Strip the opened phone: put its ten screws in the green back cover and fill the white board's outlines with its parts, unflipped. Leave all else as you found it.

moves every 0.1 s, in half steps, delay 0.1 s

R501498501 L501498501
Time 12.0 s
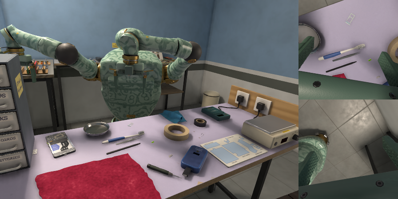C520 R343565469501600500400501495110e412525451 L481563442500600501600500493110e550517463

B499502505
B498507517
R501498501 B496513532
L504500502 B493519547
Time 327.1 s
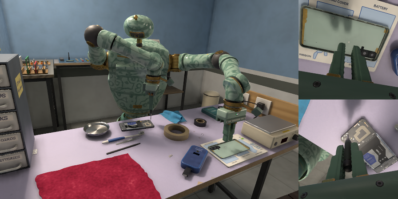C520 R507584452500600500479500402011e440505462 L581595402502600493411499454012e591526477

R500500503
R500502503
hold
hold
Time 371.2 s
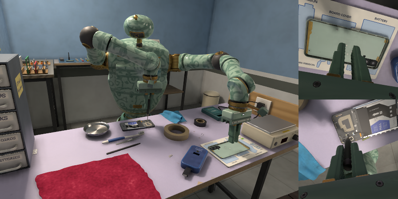C520 R503584451500600500406500466011e435506460 L585595400503599490411498454012e591527477

R500500500501438501500
R500500500500478503500
hold
R499500501499500499500
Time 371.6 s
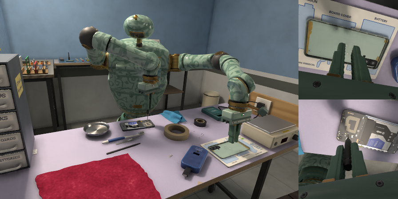C520 R503584451500600500433500426011e435507460 L585595400503599490411498454012e591527477

hold
R500500500500500500500
hold
hold
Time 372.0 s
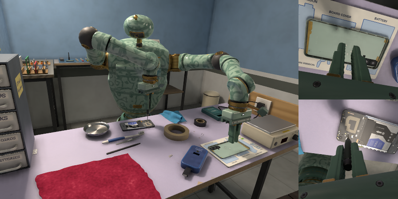C520 R503584451500600500433500426011e435507460 L585595400503599490411498454012e591527476

R499494501
R499490501500502500500e501486507
R500490503500514500500e501486507
R501490501500532500500e501492504
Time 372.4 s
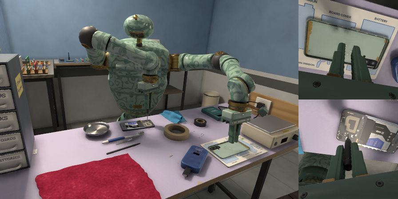C520 R503583451500600500433500426011e435506460 L585595399503599490411498454012e591527476

R501492501499566499500e501498501
R501494501499596499500e501498501
R501496501499610499500
R501498501499614499500
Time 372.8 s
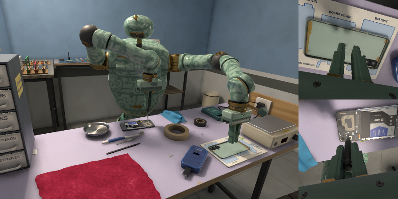C520 R503582451500600500406500465011e435505461 L585595399503599490411498454012e592527476

R500500503499616499500
R501500501499614499500
R501498501499614499500e504488507
R501498501499614499500
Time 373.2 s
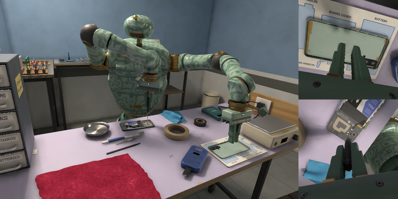C520 R503582451500600500413500549011e436504462 L585595399503599490411498454012e592527477

R500498500499614499500
R500500497499616499500
R501500499499616499500
R500498500499614499500
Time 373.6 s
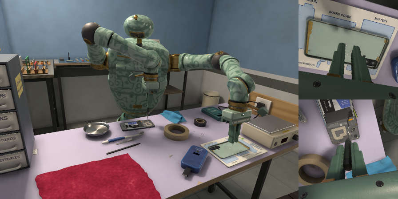C520 R504582451500600500481500598011e437502463 L585595399503599490411498454012e591527476

R499498501499614499500e504484510
R499498501499614499500
R499498501499614499500
R499500499499614499500
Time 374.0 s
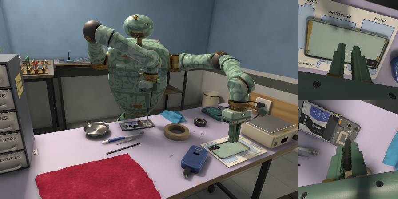C520 R504582451500600500563500578011e438500464 L585595400503599489411498454012e591527476

R499500499499614499500
R499498501499616499500
R497498503499616499500
R497498503500614500500e512482516
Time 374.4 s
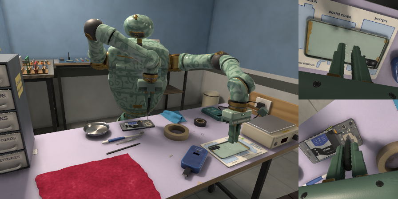C520 R504582450500600500600500502011e439498466 L585595399503599490411498454012e591527476

R499498501500614500500
R499498501499614499500
R497498503499616499500
R498500504499616499500e505494506
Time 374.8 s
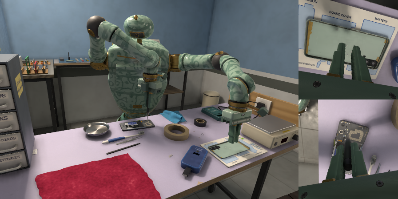C520 R503582450500600500566500425011e441494469 L585595400503599490411498454012e592527477

R501500504499614499500
R500498503500606500500
R499498501500566500500
hold
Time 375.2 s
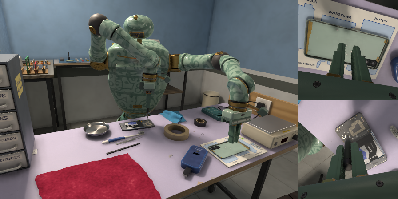C520 R503582451500600500488500401011e443492471 L585595399503599490411498454012e591527476

R499498501500504500500
R500498500
hold
R500504503
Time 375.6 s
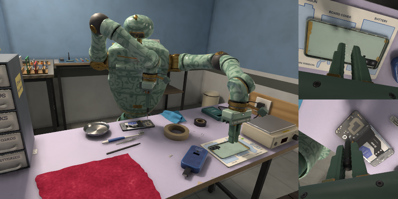C520 R503582451500600500477500403011e444492472 L585595400503599490411498454012e591527476

R500510503
R500510503
R499506501
R499502501
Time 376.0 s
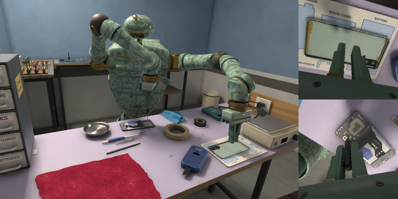C520 R503584451500600500477500403011e444492471 L585595400503599490411498454012e591527476

hold
hold
hold
R500498500
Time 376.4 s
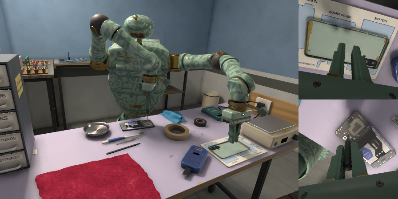C520 R503584451500600500477500403011e444492471 L585595400503599490411498454012e591527476

R500496500
hold
hold
R501500501
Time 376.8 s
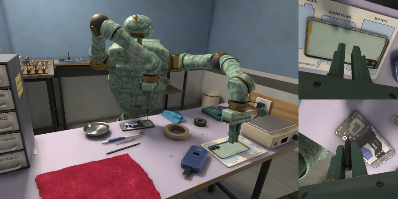C520 R503584451500600500477500403011e444492471 L585595400503599490411498454012e591527476

R500504500
hold
hold
R499500501500482500500
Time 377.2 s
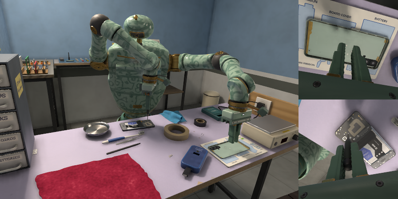C520 R503584451500600500477500403011e444493471 L585595400503599490411498454012e591527476

R499502501500464500500
R499502501500444500500
R500502500500426500500
R500502500501410501500
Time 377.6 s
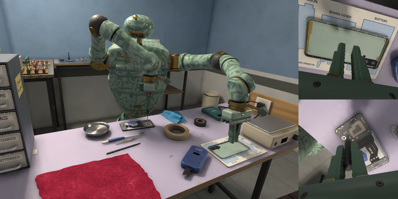C520 R503584451500600500503500400011e443494470 L585595400503599490411498454012e591527476

R500502500501398501500
R501502501501392501500
R501502501500392500500
R501502501500392500500
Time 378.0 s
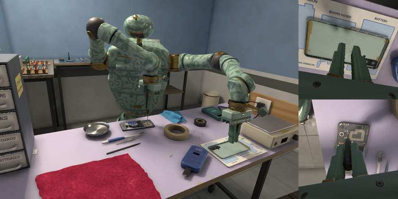C520 R503584451500600500569500428011e441497467 L585595400503599490411498454012e591527476

R501502501501392501500
R501502501501390501500
R501502501503390500500
R501502501501390499500
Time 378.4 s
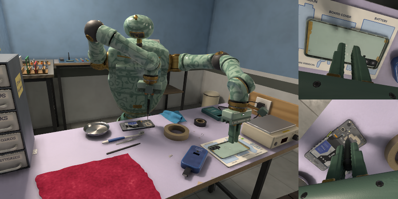C520 R503584451499600500600501500011e439500465 L585595400503599490411498454012e591527476

R501502501501392499500
R501500501500392500500
R501500501501392501500
R501502501501390501500
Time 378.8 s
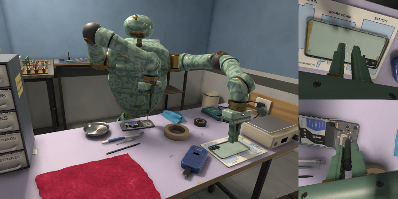C520 R504584451500600500568500573011e438502463 L585595400503599490411498454012e591527476

R500500503501390499500
R500500503501392499500
R500500503501392501500e500500500
R500500503501392501500
